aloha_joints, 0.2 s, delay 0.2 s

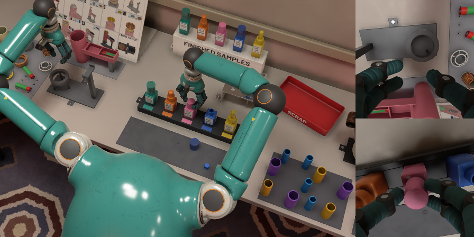R joints 156 48 -106 97 123 -75 173, 487 -20 109, -1 0 -100, -20 -98 0, 24, tips 0 -21 146, 12 20 147, -12 21 146. L joints 150 108 -96 93 -74 108 97, 456 483 183, 0 0 -100, 17 99 0, 28, tips 0 23 146, 12 -22 147, -12 -22 146. Torso joints 280. Base. Camera -477 -301 1520, 52 18 -84, 35 -94 2
[2.624, 1.891, -1.668, 1.620, -1.300, 1.892, 1.685, 0.22, 0.000, 0.023, 0.146, 0.012, -0.022, 0.147, -0.012, -0.022, 0.146, 2.718, 0.841, -1.844, 1.697, 2.154, -1.317, 3.012, 0.19, 0.000, -0.021, 0.146, 0.012, 0.020, 0.147, -0.012, 0.021, 0.146, 0.280, 0.000, 0.000, 0.000]

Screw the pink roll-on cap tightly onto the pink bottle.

[2.625, 1.891, -1.668, 1.619, -1.300, 1.893, 1.685, 0.22, 0.000, 0.023, 0.146, 0.012, -0.022, 0.147, -0.012, -0.022, 0.146, 2.717, 0.841, -1.841, 1.696, 2.152, -1.319, 3.008, 0.26, 0.000, -0.025, 0.146, 0.012, 0.025, 0.147, -0.012, 0.025, 0.146, 0.279, 0.000, 0.000, 0.000]
